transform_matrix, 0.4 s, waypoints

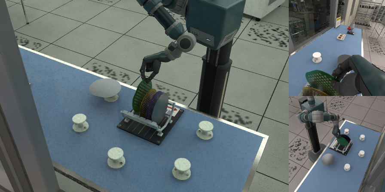R 456 9 205, 50 7 -87, 28 -96 8, 0, tips 15 40 124, 24 52 125, 6 50 125, -10 43 56, -21 39 53. Base. Camera 1197 742 981, -54 -55 -64, -71 70 0
matrix: 0.821 0.282 0.496 0.456 0.286 -0.956 0.071 0.009 0.494 0.084 -0.866 0.205; gripper: 0.000; thumb: 0.015 0.040 0.124; index: 0.024 0.052 0.125; middle: 0.006 0.050 0.125; ring: -0.010 0.043 0.056; little: -0.021 0.039 0.053
base: 0.000 0.000 0.000

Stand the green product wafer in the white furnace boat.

matrix: 0.806 0.312 0.503 0.456 0.326 -0.943 0.062 0.010 0.494 0.114 -0.862 0.183; thumb: 0.016 0.054 0.119; index: 0.022 0.046 0.123; middle: 0.006 0.043 0.121; ring: -0.010 0.043 0.055; little: -0.020 0.039 0.054
